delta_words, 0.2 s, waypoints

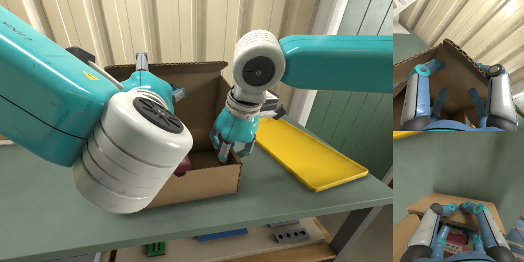R 71 248 331, -8 96 26, -51 19 -84, 12, tips 0 -11 123, 11 0 122, 0 14 123, -13 0 121. L -88 100 323, -19 7 98, -2 -100 7, 65, tips 0 39 123, 40 0 123, 0 -39 123, -39 0 123. Base. Head -11 30. Camera 305, 0 50 87, 100 0 0

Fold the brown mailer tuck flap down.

R up 1 tipaway 0 close 12t499514492i484503491m497477485r519503488 L left 1 down 34 away 2 tipnear 4 tipright 1 close 7t500493499i500500500m500499500r500500500 B500500500
